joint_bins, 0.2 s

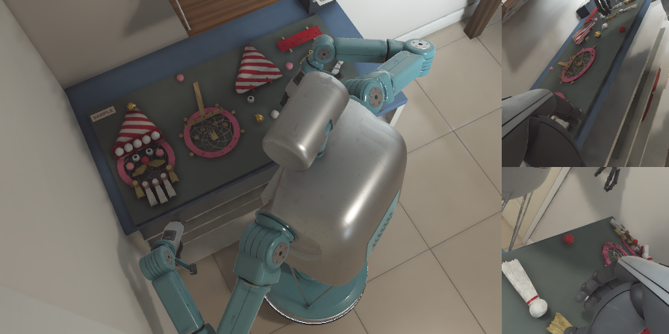R joints -32 64 27 135 90 -63 -46, 299 -298 57, 0 1 -100, 36 93 1, 33, tips 15 23 124, 24 71 126, 6 71 125. L joints -17 58 29 135 88 -77 -32, 329 309 107, 0 0 -100, -50 87 0, 96, tips 15 12 123, 21 -106 124, 4 -106 125. Torso joints 249. Base. Camera -78 497 1553, 23 -32 -92, -84 -55 -2

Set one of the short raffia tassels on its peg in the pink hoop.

127 126 128 126 128 127 125 87 128 128 128 128 128 128 128 128 128 128 128 128 128 128 128 128 255 128 128 128 128 128 128 128 128 128 128 128 128 128
